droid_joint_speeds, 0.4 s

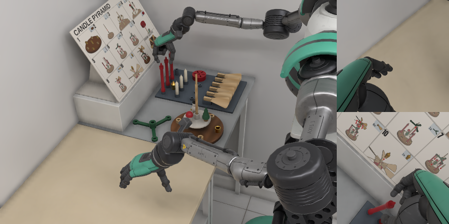R joints 40 35 -30 72 42 -60 5, 615 -302 195, 0 -1 -100, 99 13 0, 22, tips 15 21 124, 15 73 126, 6 43 74, -10 40 66, -22 39 60. L joints 63 92 -86 122 49 -41 49, 406 358 227, -1 0 -100, -100 0 1, 96, tips 15 12 123, 21 -106 124, 4 -106 125, -13 -107 122, -28 -104 102. Torso joints 442. Base. Camera 45 1028 1075, 31 -72 -62, -93 -35 -6

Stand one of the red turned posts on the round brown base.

[0.18, -0.13, 0.00, -0.44, 0.09, 0.14, -0.27, 0.77, 0.000, 0.000, 0.000, 0.000, 0.000, 0.000, 0.000, 0.000, 0.000, 0.000, 0.000, 0.000, 0.000, 0.000, 0.000, 0.00, 0.00, 0.00, 0.00, 0.00, 0.00, 0.00, 0.00, 0.000, 0.000, 0.000, 0.000, 0.000, 0.000, 0.000, 0.000, 0.000, 0.000, 0.000, 0.000, 0.000, 0.000, 0.000, 0.000, 0.000, 0.000, 0.000]
